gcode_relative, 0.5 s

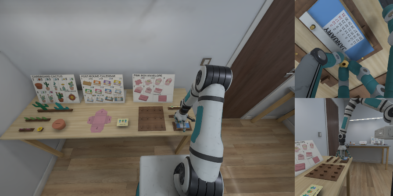R 510 -109 48, 0 0 -100, 3 100 0, 11, tips 0 -13 146, 89 -29 145, 8 12 146, -8 11 147, -89 -29 145. Base. Camera 21 184 936, 66 -2 -75, -3 -100 0

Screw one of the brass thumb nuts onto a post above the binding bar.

G91 G1 X0.1 Y-0.1 Z0.2 A0.1 B0.0 C-56.4 S0.0
M100 (thumb) 0.0 1.5 -1.4
M100 (middle) -1.5 -1.1 -0.3
M100 (ring) 1.6 -1.3 -1.1
